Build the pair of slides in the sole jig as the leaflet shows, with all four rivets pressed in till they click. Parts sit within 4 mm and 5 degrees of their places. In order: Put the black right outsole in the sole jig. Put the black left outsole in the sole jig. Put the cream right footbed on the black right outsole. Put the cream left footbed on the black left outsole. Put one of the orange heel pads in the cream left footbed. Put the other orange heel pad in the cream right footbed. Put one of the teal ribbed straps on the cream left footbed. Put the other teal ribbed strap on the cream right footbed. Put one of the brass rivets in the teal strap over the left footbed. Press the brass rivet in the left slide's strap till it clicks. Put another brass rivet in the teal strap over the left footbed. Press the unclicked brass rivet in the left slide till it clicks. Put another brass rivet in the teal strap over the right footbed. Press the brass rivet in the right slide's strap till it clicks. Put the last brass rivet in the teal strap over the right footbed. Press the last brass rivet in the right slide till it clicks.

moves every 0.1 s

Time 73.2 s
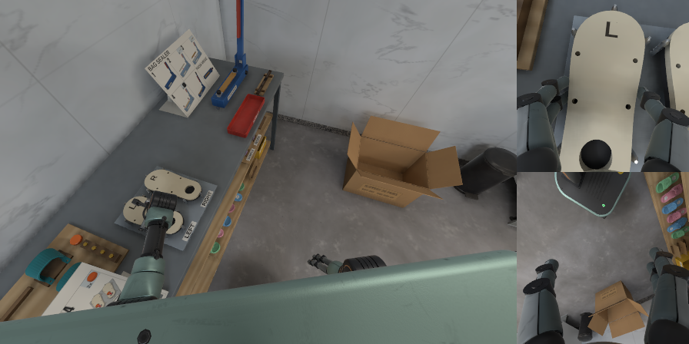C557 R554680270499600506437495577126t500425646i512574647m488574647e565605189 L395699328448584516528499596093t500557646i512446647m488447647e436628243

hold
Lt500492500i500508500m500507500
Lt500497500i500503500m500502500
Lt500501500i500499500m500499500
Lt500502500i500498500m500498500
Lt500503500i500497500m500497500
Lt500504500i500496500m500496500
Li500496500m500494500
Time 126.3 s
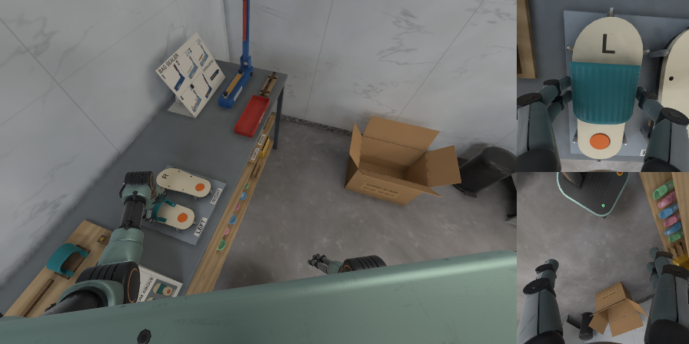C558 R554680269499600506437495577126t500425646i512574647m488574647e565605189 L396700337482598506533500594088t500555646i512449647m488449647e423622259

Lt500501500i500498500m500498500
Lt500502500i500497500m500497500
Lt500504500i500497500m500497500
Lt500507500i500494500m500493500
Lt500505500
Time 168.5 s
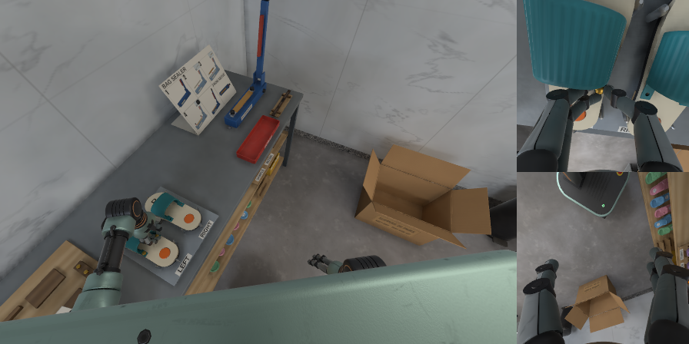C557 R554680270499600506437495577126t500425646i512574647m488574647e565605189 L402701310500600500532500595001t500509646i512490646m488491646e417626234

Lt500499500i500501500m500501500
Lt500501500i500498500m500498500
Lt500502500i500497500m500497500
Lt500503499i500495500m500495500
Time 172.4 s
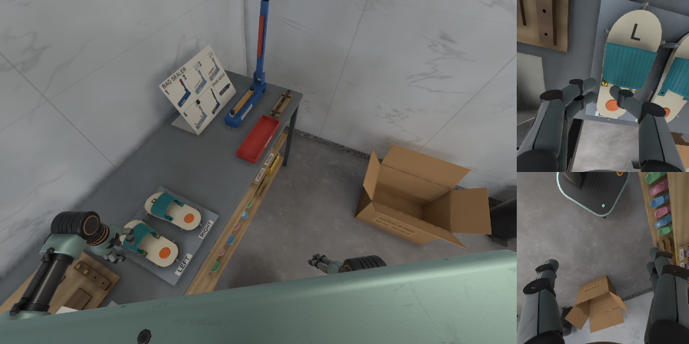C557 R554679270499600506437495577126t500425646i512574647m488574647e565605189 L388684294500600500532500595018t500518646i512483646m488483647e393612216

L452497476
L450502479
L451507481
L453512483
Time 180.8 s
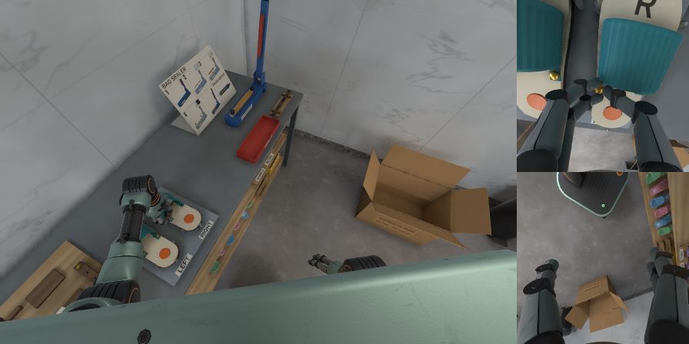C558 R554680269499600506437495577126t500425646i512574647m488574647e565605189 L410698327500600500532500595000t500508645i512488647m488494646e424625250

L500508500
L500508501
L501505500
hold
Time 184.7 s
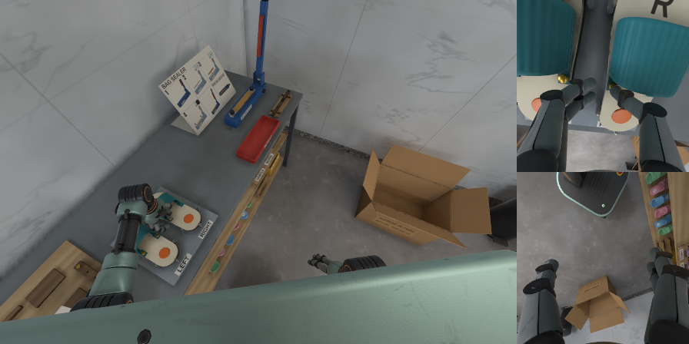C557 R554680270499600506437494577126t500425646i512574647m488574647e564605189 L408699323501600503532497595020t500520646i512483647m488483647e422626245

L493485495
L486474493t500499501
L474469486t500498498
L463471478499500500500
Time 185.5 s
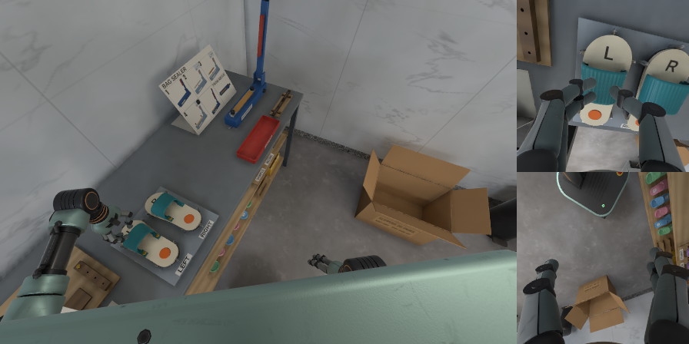C557 R554679270499600506437495577126t500425646i512574647m488574647e565605189 L383684309500600500532500595018t500518646i512483647m488483647e397617231

L451497474
L449500473
L450504473
L451508473500501500500
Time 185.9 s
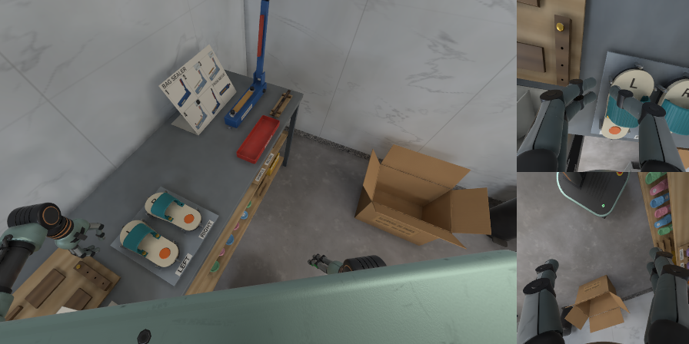C557 R554679270499600506437495577126t500425646i512574647m488574647e565605189 L359685296501600500532500595018t500518646i512483647m488483647e382605224

L451513474
L454518476
L458524478
L463528480
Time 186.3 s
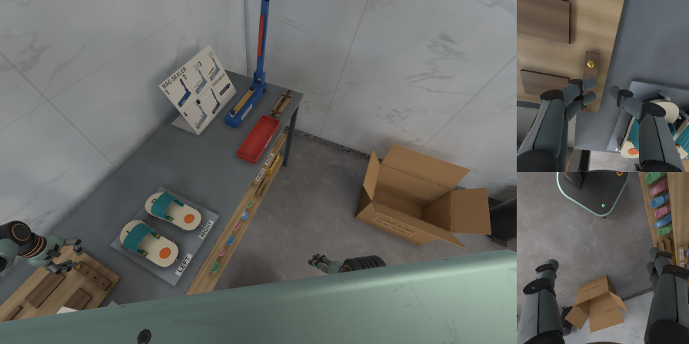C557 R554679270499600506437495577126t500425646i512574647m488574647e566605189 L340693286501600500532500595018t500518646i512483647m488483647e379601226

L477525487
L489519493
L497512498
L501509499
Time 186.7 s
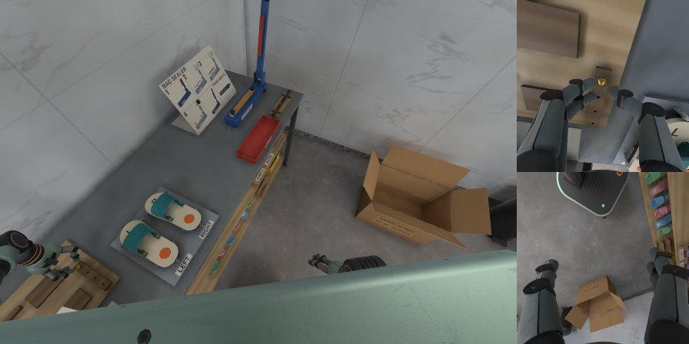C558 R554679270499600506437495577126t500425646i512574647m488574647e566605189 L334701283501600500532500595018t500518646i512483647m488483647e382604232

L502504500
hold
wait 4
L502499500
hold
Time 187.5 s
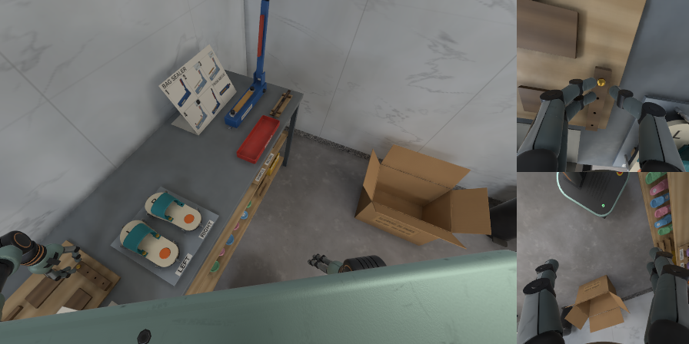C557 R554679270499600506437495577126t500425646i512574647m488574647e565605189 L335702284501600500532500595018t500518646i512483647m488483647e382605233

hold
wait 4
L501506499
L501513500500501501500
L501514500
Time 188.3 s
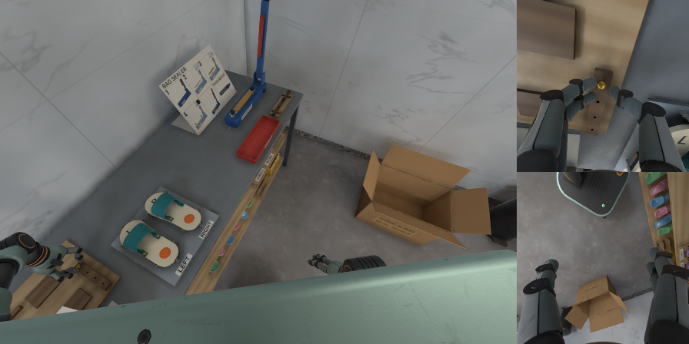C557 R554679270499600506437495577126t500425646i512574647m488574647e565605189 L335706284500600500533500594018t500518646i512483647m488483647e384606236

L501510500
L501505500
L501501500
hold
Lt500496500i500504500m500504500
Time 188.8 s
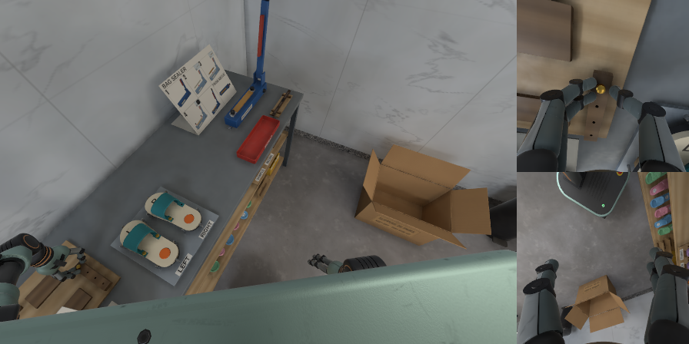C557 R554679270499600506437495577126t500425646i512574647m488574647e565605189 L335708284500600500533500594018t500518646i512483647m488483647e385607239

Lt500495500i500505500m500505500
Lt500495500i500505500m500505500
Lt500495500i500505500m500505500
Lt500495500i500505500m500505500
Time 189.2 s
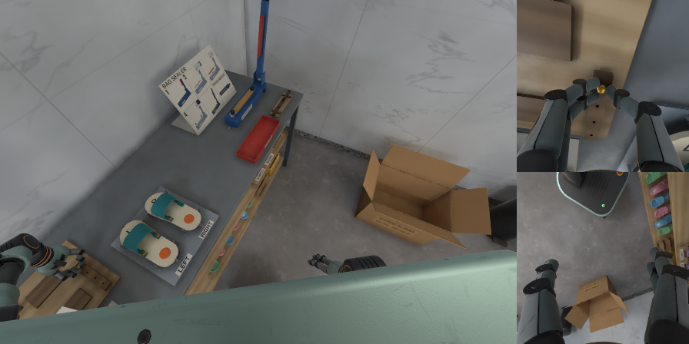C557 R554680270499600506437495577126t500425646i512574647m488574647e565605189 L335708284500600499533501594008t500513646i512487647m488488647e385607239

Lt500499500i500501500m500505500
Lm500505500
Lt500498499i500502499m500501500
Lt500494498i500505499m500502499
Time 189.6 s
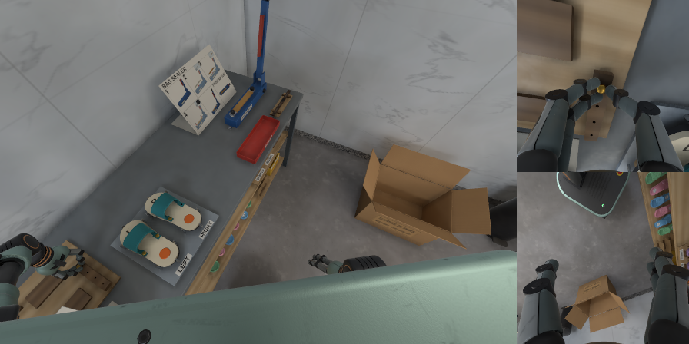C557 R554680270499600506437495577126t500425646i512574647m488574647e565605189 L335708284500600499533501594005t500512646i512488647m488493647e385607239

Lt500491497i500507498m500504498
Lt500491496i500508497
Lt500491496i500509497m500504498
hold
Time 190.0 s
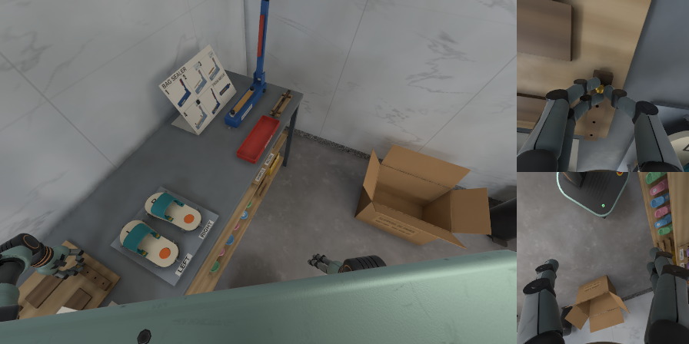C557 R554680270499600506437495577126t500425646i512574647m488574647e565605189 L335708284500600500533501594001t500509645i512488647m488495646e385607239

hold
L501491500m500502499
L501482500
L506476501i500510496m500501500
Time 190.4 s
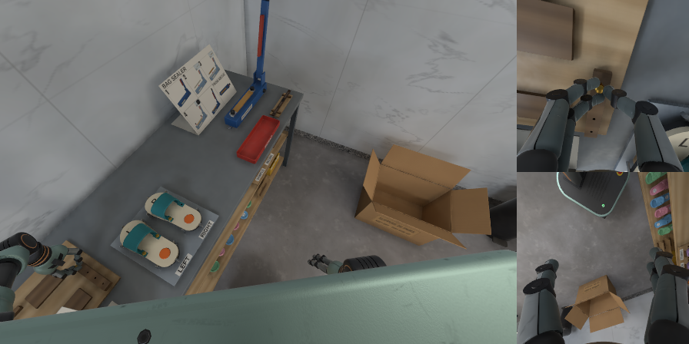C558 R554679269499600506437495577126t500425646i512574647m488574647e565605189 L335705284500600499533501594000t500508645i512488647m488496645e384606235

L515474503
L528471507
L539468512
L545470517
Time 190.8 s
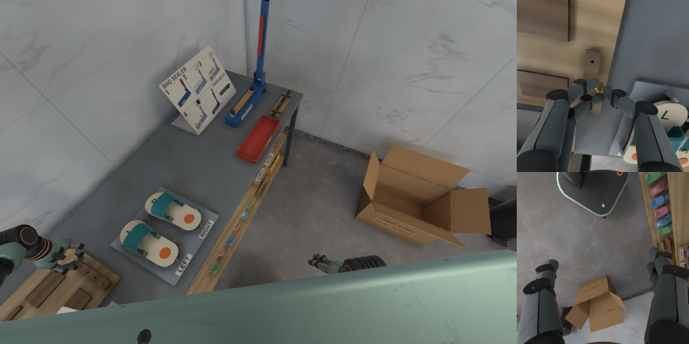C557 R554679270499600506437495577126t500425646i512574647m488574647e566605189 L345693287499600500533501594000t500508645i512488647m488496645e380602224

L547475521t500493497i500511495
L549479524
L549483525500499499500
L548486527
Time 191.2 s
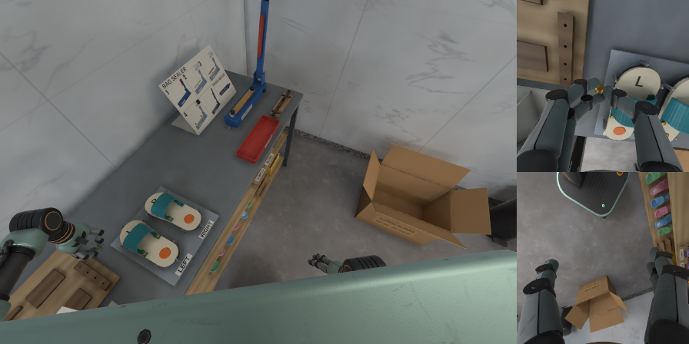C557 R554679270499600506437495577126t500425646i512574647m488574647e565605189 L365684296500600500533500594000t500508645i512488647m488496645e383605222

L549489528
L550491530
L549493530
L549496531m500499500
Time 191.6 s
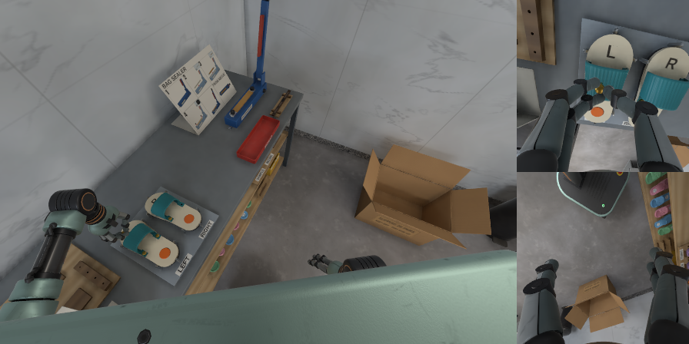C557 R554679270499600506437495577126t500425646i512574647m488574647e565605189 L385681309500600500533500595000t500508645i512488647m488496645e397617230

L549498532
L548501532
L547503533
L545506534
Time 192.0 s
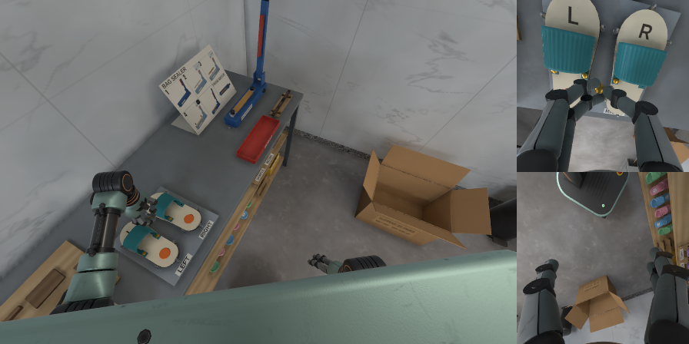C558 R554680269499600506437495577126t500425646i512574647m488574647e565605189 L405681322500600500533500595000t500508645i512488647m488496645e417625244

L542509534
L537514534
L532518533
L520518524501499500500
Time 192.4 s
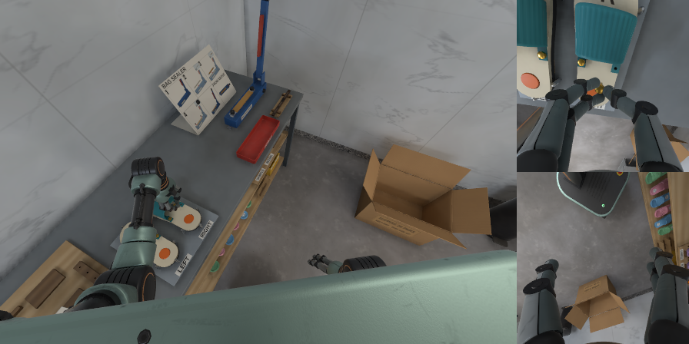C558 R554680269499600506437495577126t500425646i512574647m488574647e565605189 L419686335500600499533501595000t500508645i512488647m488496645e432624259

L509514512
L502511504
L500508500
hold
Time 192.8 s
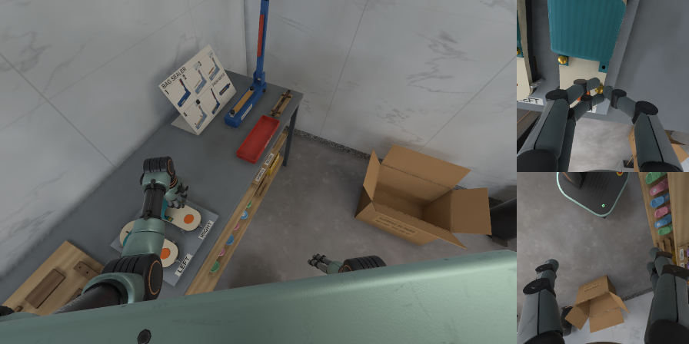C558 R554680269499600506437495577126t500425646i512574647m488574647e565605189 L423693341500600500532500595000t500508645i512488647m488496645e434622263

L500501499
hold
Li500511495m500498501
hold
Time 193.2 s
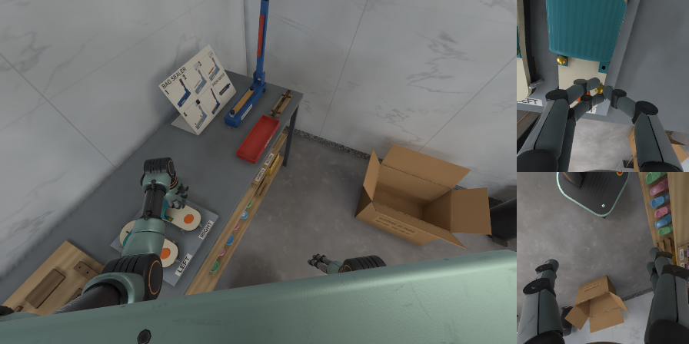C558 R554680269499600506437495577126t500425646i512574647m488574647e565605189 L423693341500600500532500595000t500508645i512488647m488496645e434622263

hold
hold
hold
L499499498
hold
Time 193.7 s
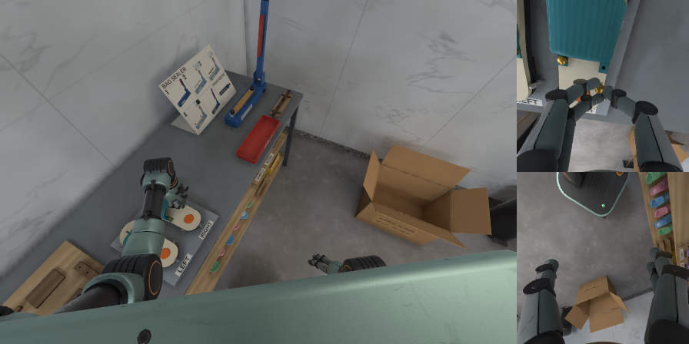C558 R554680269499600506437495577126t500425646i512574647m488574647e565605189 L423693341500600500532500595000t500508645i512488647m488496645e434622263

hold
hold
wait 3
L493502503
L488505506
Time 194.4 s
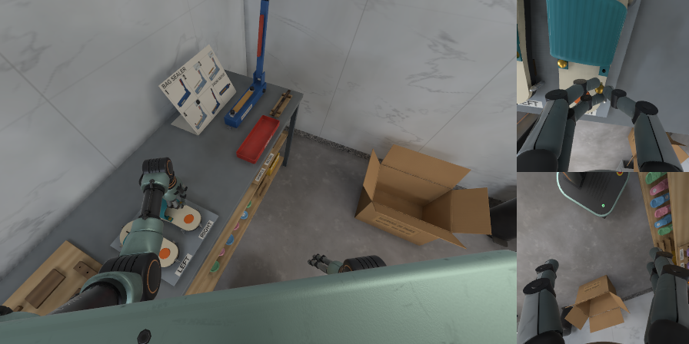C558 R554680269499600506437495577126t500425646i512574647m488574647e565605189 L421694342500600500532500595000t500508645i512488647m488496645e433622264

L488506506
L493505504500500500500
L496505502
L499505500
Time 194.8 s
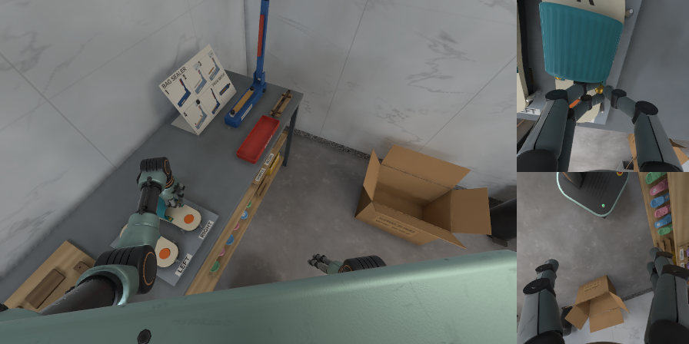C558 R554680269499600506437495577126t500425646i512574647m488574647e565605189 L419697343500600500532500595000t500508645i512488647m488496645e431620267

L501506498
L501506499
L500508500
L500508500
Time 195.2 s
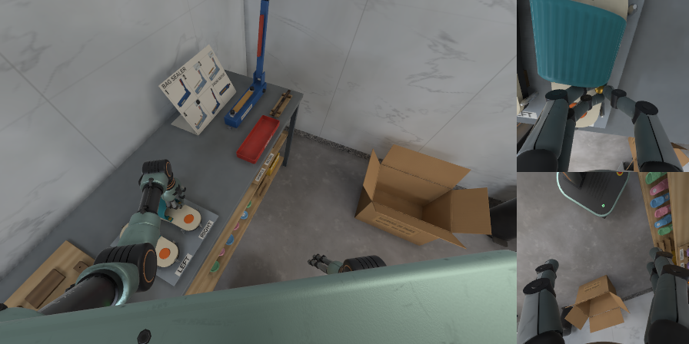C558 R554680269499600506437495577126t500425646i512574647m488574647e565605189 L418700343500600500532500595000t500508645i512488647m488496645e431619268

L501505499
hold
hold
L500500499
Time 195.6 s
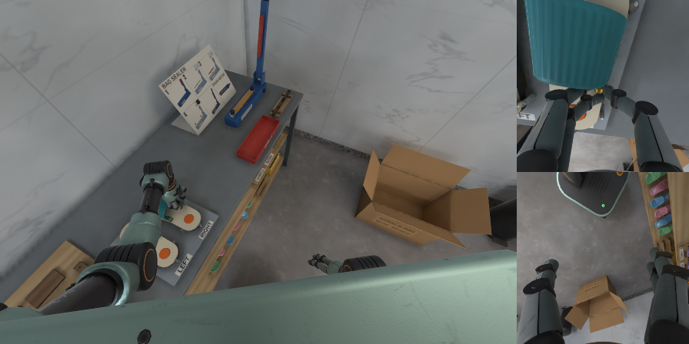C558 R554680269499600506437495577126t500425646i512574647m488574647e565605189 L419701343500600500532500595000t500508645i512488647m488496645e431619268

hold
hold
Lt500495498i500509497
Lt500498499i500503499m500499500
Lt500501500i500499500
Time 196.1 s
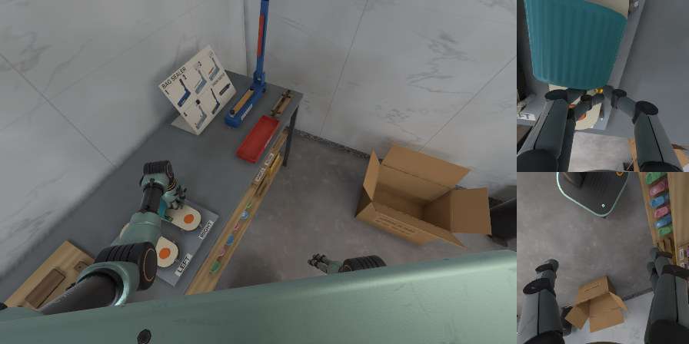C558 R554680269499600506437495577126t500425646i512574647m488574647e565605189 L419701343500600500532500595000t500509645i512488647m488496645e431619269

Lt500502500i500498500m500497500
Lt500503500i500497500m500496501
Lt500504500i500495500m500494501
Lt500507500i500494500m500488501
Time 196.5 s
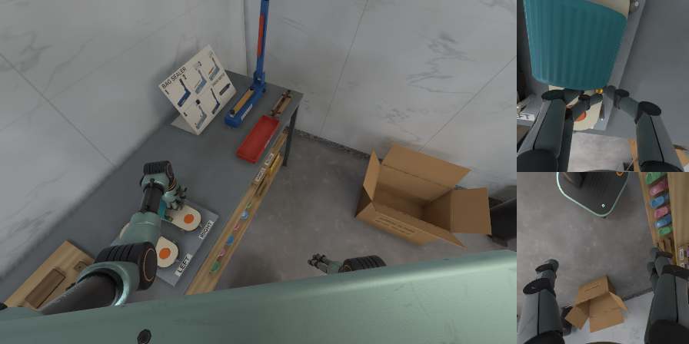C558 R554680269499600506437495577126t500425646i512574647m488574647e565605189 L419702343500600500532500595006t500512645i512484647m488493645e431619268

Li500494500m500487501
Li500499500m500488501
Li500502500m500491501
L500498499i500503500m500499501
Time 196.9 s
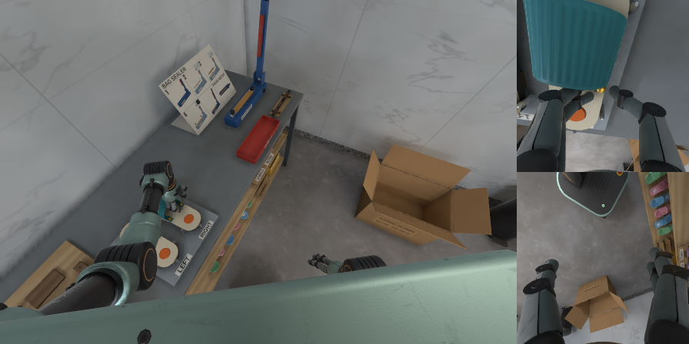C558 R554680269499600506437495577126t500425646i512574647m488574647e565605189 L419701343500600500532500595020t500518645i512481647m488479646e431619268

L499492497m500503500
L498488494
L496491488m500503500
L495499484
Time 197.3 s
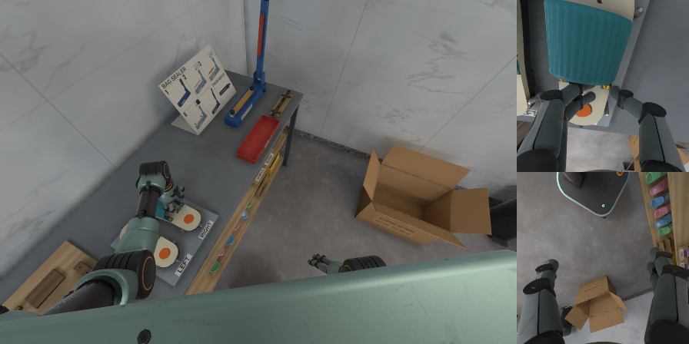C558 R554680269499600506437495577126t500425646i512574647m488574647e565605189 L417698340500600500532500595018t500518645i512483647m488482647e430621265

L496504488
L498507494
L499508497
L499511496t500501501
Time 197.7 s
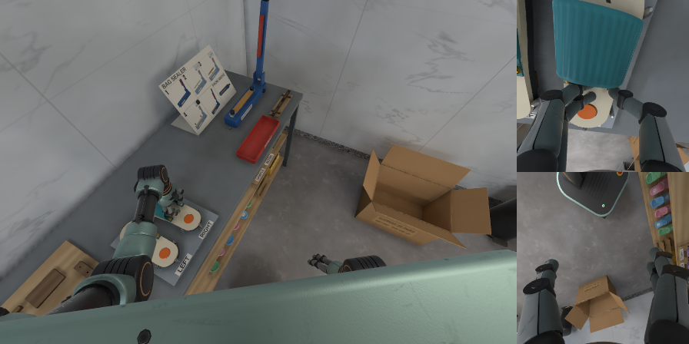C557 R554680270499600506437495577126t500425646i512574647m488574647e565605189 L416700339500600501532499595017t500517644i512483647m488483647e429622263

L499514495
L498516494t500503502
Lt500504503
L497515492t500505504
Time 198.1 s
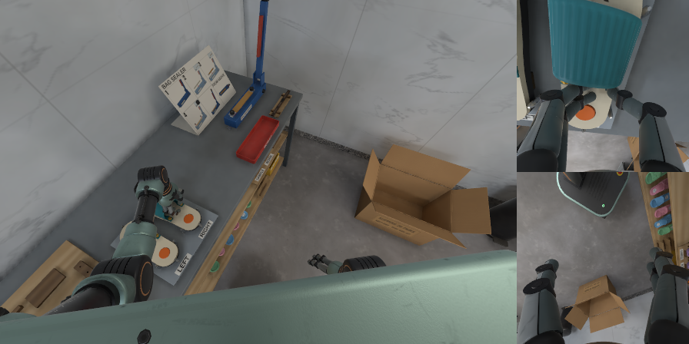C557 R554680270499600506437494577126t500425646i512574647m488574647e564605190 L416700340500600503532497595015t500515643i512483647m488483647e428622263

Lt500506504
L497515492496500501500t500507504
hold
Lt500508505
Lt500508505
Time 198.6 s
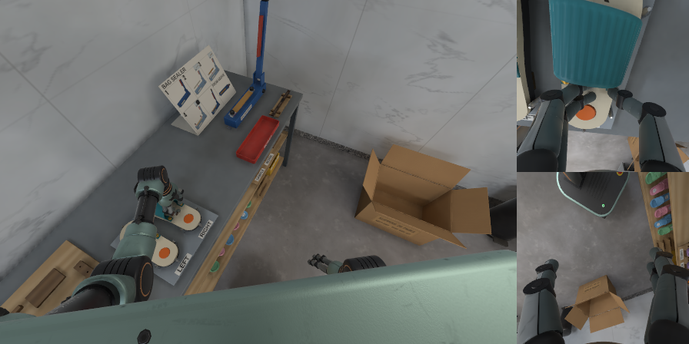C557 R554680270499600506437494577126t500425646i512574647m488574647e564605190 L416700340500600503532497595015t500515644i512483647m488483647e428622263

Lt500509505
L498515493
L498508495t500510505
L499499497t500514504i500497500m500496500
